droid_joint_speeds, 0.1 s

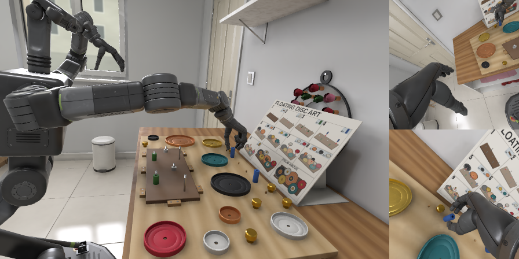R joints 109 26 -114 59 81 -54 51, 716 -216 64, 0 1 -100, 99 -16 0, 28, tips 15 26 125, 24 68 126, 6 69 126, -10 40 66, -21 39 60. L joints 148 65 -73 125 -67 110 -115, 281 249 347, 0 0 -100, -100 0 0, 96, tips 15 12 123, 21 -106 124, 4 -106 125, -13 -107 122, -28 -104 102. Torso joints 219. Base. Camera 158 -883 372, 46 84 -27, 89 -46 7

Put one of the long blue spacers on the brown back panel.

[-0.03, -0.01, 0.00, -0.01, -0.02, 0.02, 0.01, 0.71, 0.000, 0.000, 0.000, 0.000, 0.000, 0.000, 0.000, 0.000, 0.000, 0.000, 0.000, 0.000, 0.000, 0.000, 0.000, 0.00, 0.00, 0.00, 0.00, 0.00, 0.00, 0.00, 0.00, 0.000, 0.000, 0.000, 0.000, 0.000, 0.000, 0.000, 0.000, 0.000, 0.000, 0.000, 0.000, 0.000, 0.000, 0.000, 0.000, 0.000, 0.000, 0.00]
